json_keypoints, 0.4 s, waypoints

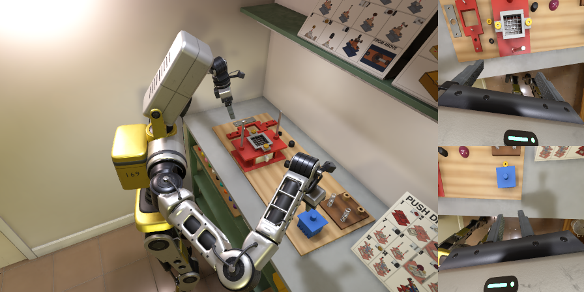R 454 -276 306, 26 15 -96, 50 -87 0, 30. L 327 250 317, 29 -3 -96, -8 -100 1, 110. Base. Camera 121 -736 987, 12 74 -66, 99 -15 0
{"right": {"points": [423.6, -293.9, 420.4, 442.0, -254.7, 305.7, 466.9, -298.2, 305.8]}, "left": {"points": [292.5, 253.5, 432.0, 322.1, 185.2, 317.7, 331.9, 314.8, 316.6]}, "base": [0.0, 0.0, 0.000]}

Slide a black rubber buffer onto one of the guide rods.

{"right": {"points": [423.7, -294.4, 420.1, 441.8, -255.0, 305.5, 467.1, -298.3, 305.6]}, "left": {"points": [271.7, 261.1, 416.3, 316.6, 195.2, 305.6, 318.9, 325.2, 305.5]}}
